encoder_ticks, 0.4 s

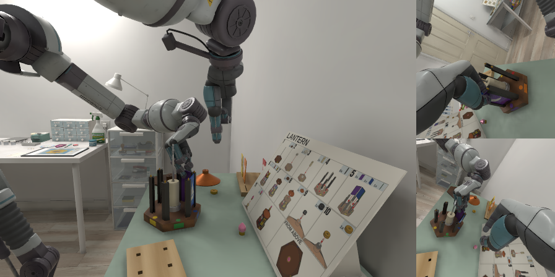R joints 116 52 -108 94 122 -50 -47, 719 -199 285, 1 0 -100, 25 97 0, 3, tips 21 41 153, 24 76 155, 9 55 93. L joints 59 32 -51 96 95 -69 -93, 639 -28 133, 28 -40 -87, 60 78 -17, 0, tips 22 -47 153, 24 -71 155, 9 -55 79. Torso joints 521. Base. Camera 657 -726 371, 7 98 -18, 100 -7 2
3369,2645,814,3120,3431,1479,1508,3,21,41,153,24,76,155,9,55,93,2722,2408,1469,3140,3131,1260,992,0,22,-47,153,24,-71,155,9,-55,79,521,0,0,2048

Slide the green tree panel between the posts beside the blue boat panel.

3369,2645,814,3121,3431,1479,1509,4,21,41,153,23,76,155,9,55,93,2722,2408,1469,3140,3130,1260,992,3,22,-41,153,23,-76,155,9,-53,88,521,0,0,2048
